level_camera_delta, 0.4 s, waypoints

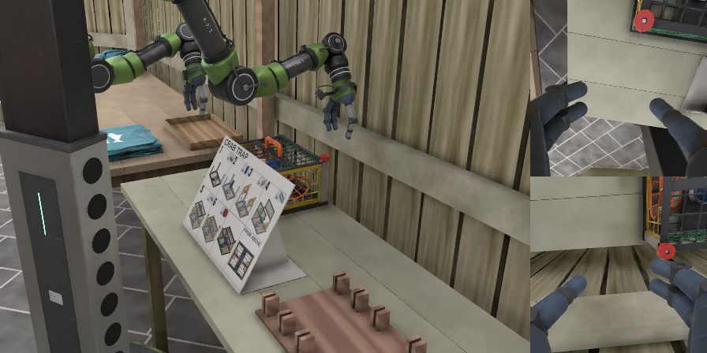R 218 519 1618, -1 100 3, -47 -3 88, 64, tips 0 -41 145, 12 39 146, -12 39 146. L -227 517 1843, -1 100 3, 50 3 -86, 63, tips 0 41 145, 12 -39 146, -12 -40 146. Base. Camera 1582, 0 38 92, 100 0 0

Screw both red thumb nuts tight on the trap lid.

done
